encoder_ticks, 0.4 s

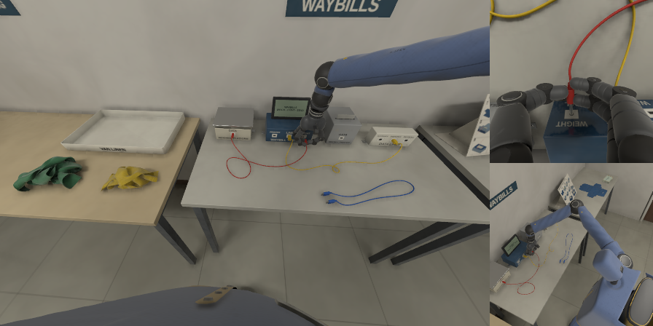R joints 108 23 -124 88 -62 14 60, 875 -140 43, 6 0 -100, -7 100 0, 4, tips 0 -16 157, 15 7 161, -15 13 160. Torso joints 623. Base. Camera 135 13 638, 66 16 -73, 22 -97 0
3276,2314,635,3051,1341,2208,2731,4,0,-16,157,15,7,161,-15,13,160,623,0,0,2048

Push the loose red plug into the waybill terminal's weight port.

3270,2312,635,3043,1347,2203,2727,0,0,2,146,15,-10,149,-15,-3,150,623,0,0,2048
